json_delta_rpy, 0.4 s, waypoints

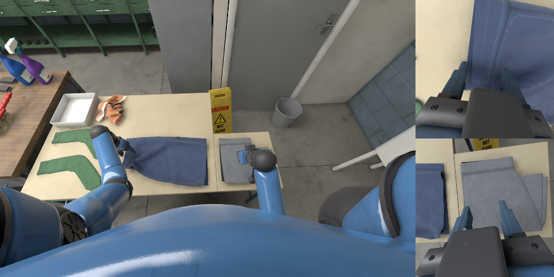R 387 -189 991, 50 4 -87, 7 -100 0, 50. L 496 423 836, 0 -12 -99, 0 -99 12, 61. Base. Camera 96 -4 1685, 48 -3 -88, -6 -100 0

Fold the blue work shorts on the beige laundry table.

{"right": {"position": {"x": -0.3, "y": -0.1, "z": 0.1}}, "left": {"position": {"x": 1.7, "y": 2.6, "z": -17.9}, "rotation": {"roll": -0.2, "pitch": 0.2, "yaw": -0.2}}, "base": {"forward": 0.0, "left": -0.2, "turn_left": 0.0}}
